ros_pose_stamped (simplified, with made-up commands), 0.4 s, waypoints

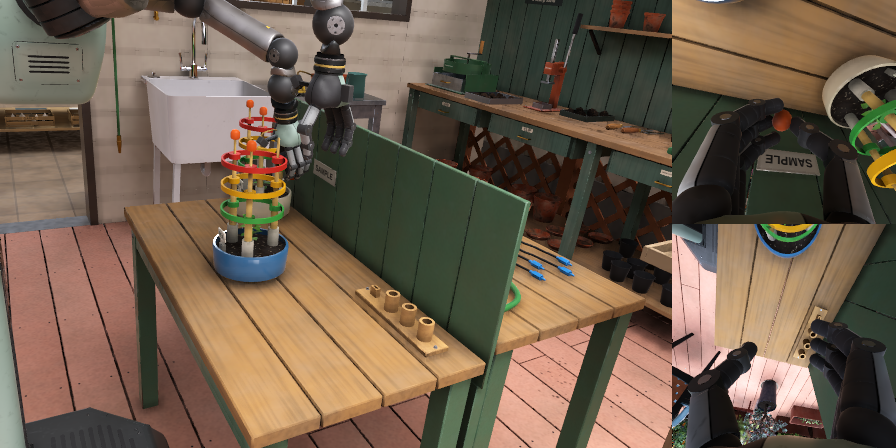R 519 -197 1083, 0 0 -100, 93 38 0, 62, tips 0 -41 145, 23 39 147, 0 39 147, -23 39 147. L 629 151 918, 21 8 -97, -19 98 4, 16, tips 0 15 144, 23 -10 144, 0 -19 147, -23 -10 144. Base. Camera -14 -1138 1363, 49 79 -38, 87 -49 10
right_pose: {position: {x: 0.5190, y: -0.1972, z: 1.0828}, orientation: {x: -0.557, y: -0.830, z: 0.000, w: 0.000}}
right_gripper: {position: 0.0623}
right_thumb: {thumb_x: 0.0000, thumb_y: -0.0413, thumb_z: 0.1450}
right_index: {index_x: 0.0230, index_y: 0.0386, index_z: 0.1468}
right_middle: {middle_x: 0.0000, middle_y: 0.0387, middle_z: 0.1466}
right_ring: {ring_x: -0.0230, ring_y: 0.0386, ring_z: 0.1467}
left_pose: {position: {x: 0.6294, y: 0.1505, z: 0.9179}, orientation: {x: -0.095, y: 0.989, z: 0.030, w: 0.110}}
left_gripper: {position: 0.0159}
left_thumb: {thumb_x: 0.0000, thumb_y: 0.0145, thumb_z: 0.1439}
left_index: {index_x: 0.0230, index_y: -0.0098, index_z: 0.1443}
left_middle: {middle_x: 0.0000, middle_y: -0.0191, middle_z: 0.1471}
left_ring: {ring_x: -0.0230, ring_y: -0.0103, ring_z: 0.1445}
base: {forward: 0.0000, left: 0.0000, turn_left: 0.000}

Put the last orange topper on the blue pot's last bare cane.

right_pose: {position: {x: 0.5191, y: -0.1970, z: 1.0830}, orientation: {x: -0.557, y: -0.830, z: 0.000, w: 0.000}}
right_gripper: {position: 0.0622}
right_thumb: {thumb_x: 0.0000, thumb_y: -0.0412, thumb_z: 0.1450}
right_index: {index_x: 0.0230, index_y: 0.0390, index_z: 0.1468}
right_middle: {middle_x: 0.0000, middle_y: 0.0386, middle_z: 0.1468}
right_ring: {ring_x: -0.0230, ring_y: 0.0389, ring_z: 0.1468}
left_pose: {position: {x: 0.5985, y: 0.1025, z: 1.0044}, orientation: {x: 0.161, y: 0.983, z: 0.005, w: 0.092}}
left_gripper: {position: 0.0010}
left_thumb: {thumb_x: 0.0000, thumb_y: 0.0070, thumb_z: 0.1412}
left_index: {index_x: 0.0230, index_y: -0.0103, index_z: 0.1449}
left_middle: {middle_x: 0.0000, middle_y: -0.0071, middle_z: 0.1431}
left_ring: {ring_x: -0.0230, ring_y: -0.0099, ring_z: 0.1443}
base: {forward: 0.0000, left: -0.0001, turn_left: 0.000}
